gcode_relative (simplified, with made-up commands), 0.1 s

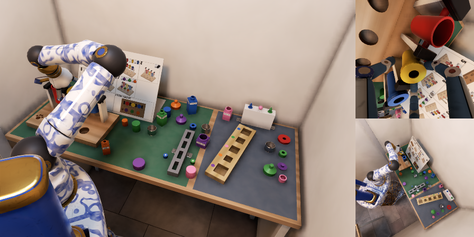R 524 -121 156, 35 -31 -88, 65 -59 47, 62, tips 0 -54 147, 28 14 146, -28 14 146. Base. Camera -513 -164 838, 69 -31 -66, -37 -93 5

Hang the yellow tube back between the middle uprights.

G91 G1 X1.5 Y-0.6 Z-0.1 A0.0 B0.0 C0.0 S47.1
